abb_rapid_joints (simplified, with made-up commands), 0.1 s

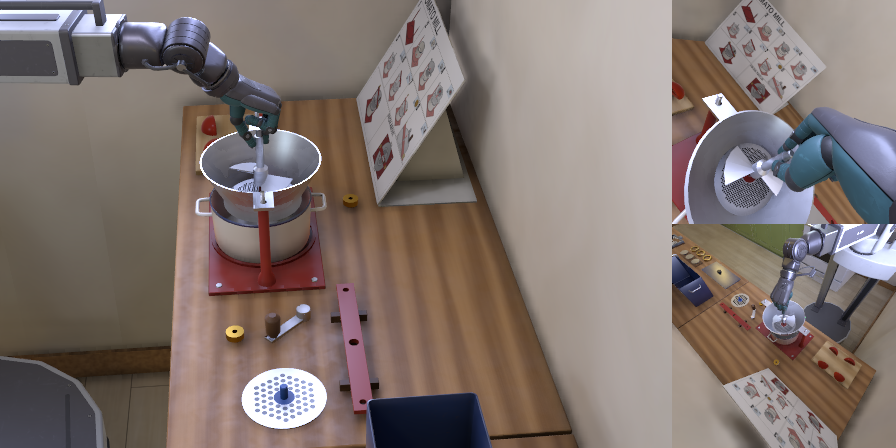R joints 18 92 47 18 -59 -31, 658 -131 214, 0 0 -100, 99 15 0, 0, tips 15 38 122, 16 60 122, 7 32 70, -8 28 64, -17 31 56. Torso joints 693. Base. Camera 461 -1678 1142, 17 80 -58, 98 -21 0
MoveAbsJ [17.9,92.2,46.6,18.0,-59.4,-31.1], v10, fine, tool0;
g_MoveTo 0.0;
Set_thumb [15.0,37.7,121.8];
Set_index [16.0,60.2,121.9];
Set_middle [6.6,31.8,70.0];
Set_ring [-7.7,28.4,63.8];
Set_little [-17.1,31.2,56.2];
Set_torso [693.5];
Set_base [0.0,0.0,0.0];

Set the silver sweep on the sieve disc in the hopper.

MoveAbsJ [17.8,91.7,46.9,18.0,-58.9,-31.2], v30, fine, tool0;
g_MoveTo 0.3;
Set_thumb [18.1,59.3,111.8];
Set_index [18.9,40.7,116.0];
Set_middle [6.6,31.8,69.9];
Set_ring [-7.9,28.4,62.5];
Set_little [-16.6,31.2,56.8];
Set_base [0.0,0.3,0.0];
